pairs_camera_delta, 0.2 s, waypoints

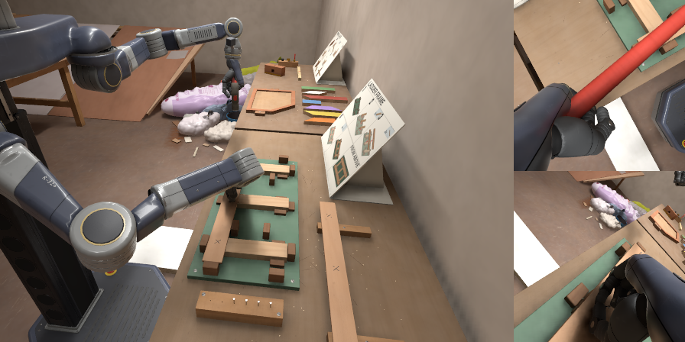R -79 75 868, -6 75 65, -23 -65 73, 0, tips 17 40 106, 19 52 108, 6 44 70, -10 41 62, -21 40 56. L -130 -285 1126, -65 71 27, -76 -61 -23, 0, tips 35 -65 102, 20 -42 64, 5 -40 64, -10 -37 60, -22 -34 57. Base. Camera 573, 3 -84 -55

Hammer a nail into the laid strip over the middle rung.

R: position x=+0 y=+0 z=+0 thumb thumb_x=+0 thumb_y=-5 thumb_z=+0 index index_x=-1 index_y=+6 index_z=+0 middle middle_x=+0 middle_y=+0 middle_z=+0 ring ring_x=+0 ring_y=+0 ring_z=-1 little little_x=+0 little_y=+0 little_z=+0 | L: position x=+0 y=-1 z=-1 rotation rx=-1.0 ry=+0.2 rz=-0.4 thumb thumb_x=+0 thumb_y=-1 thumb_z=+0 index index_x=+1 index_y=-1 index_z=-5 middle middle_x=+0 middle_y=-2 middle_z=-2 ring ring_x=-1 ring_y=-7 ring_z=-8 little little_x=-1 little_y=-6 little_z=-10 | base forward=+0 left=+0 turn_left=+0.0
